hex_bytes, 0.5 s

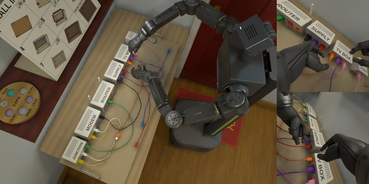R 4 1226 835, -14 98 -10, -83 -17 -52, 4, tips 13 28 105, 13 51 105, 6 37 62, -8 34 55, -18 33 50. L 23 1277 758, 1 47 88, 85 -47 24, 13, tips 12 -21 104, 13 -58 105, 5 -36 62, -8 -34 56, -18 -33 50. Base. Camera 1397, 3 91 41, 100 -3 0

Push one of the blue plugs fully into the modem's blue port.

800800800800800800F4E8008008008008008008008008008008008008008008007B6B0C9EC6DD62CBD1D62800800800800800800800800800800800800800800800800800800
